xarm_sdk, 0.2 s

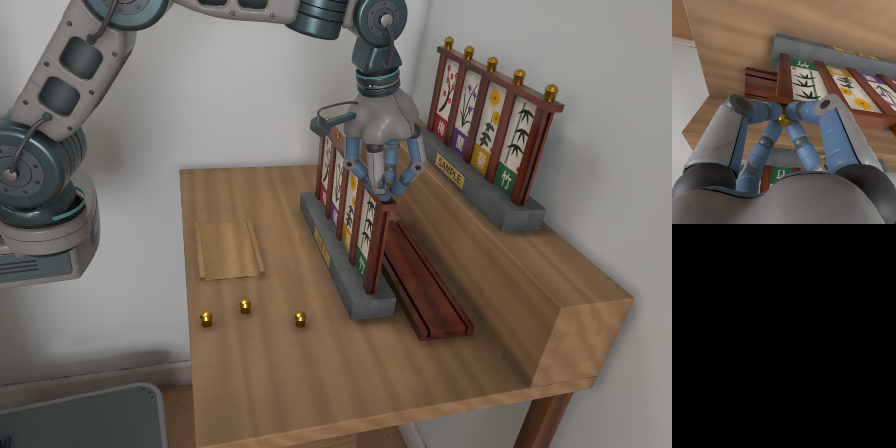R 614 -237 246, 24 3 -97, 60 78 17, 14, tips 0 -16 156, 17 0 157, 0 16 157, -16 0 157. Base. Camera 250 -878 595, 35 79 -50, 93 -36 9
arm.set_servo_cartesian([614.1, -236.9, 246.4, 170.1, 9.8, 140.7])
arm.set_gripper_position(73)
arm.move_thumb(0.0, -16.4, 156.4)
arm.move_index(16.8, 0.0, 156.6)
arm.move_middle(0.0, 16.3, 156.7)
arm.move_ring(-16.0, 0.0, 156.6)
base.move(0.0, 0.0, 0.0)

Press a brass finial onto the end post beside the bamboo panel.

arm.set_servo_cartesian([613.1, -237.1, 244.3, 170.2, 9.7, 140.7])
arm.set_gripper_position(32)
arm.move_thumb(0.0, -17.4, 156.4)
arm.move_index(17.8, 0.0, 156.6)
arm.move_middle(0.0, 17.3, 156.7)
arm.move_ring(-17.0, 0.0, 156.6)
